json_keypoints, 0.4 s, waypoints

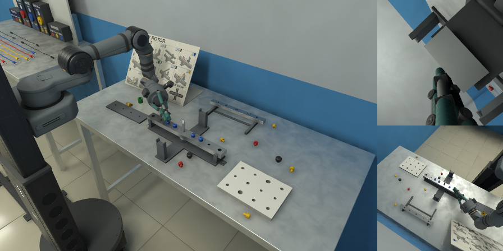R 400 -322 85, -49 -86 -10, 2 10 -99, 3. Base. Camera -277 -1011 777, 61 51 -61, 64 -77 -1
{"arm": {"points": [459.6, -218.3, 97.0, 400.2, -323.3, 97.0, 400.7, -321.0, 73.8]}, "base": [0.0, 0.0, 0.000]}

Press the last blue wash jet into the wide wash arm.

{"arm": {"points": [460.5, -218.9, 87.3, 400.2, -323.5, 88.7, 400.8, -320.8, 62.1]}, "base": [0.0, -0.3, 0.000]}
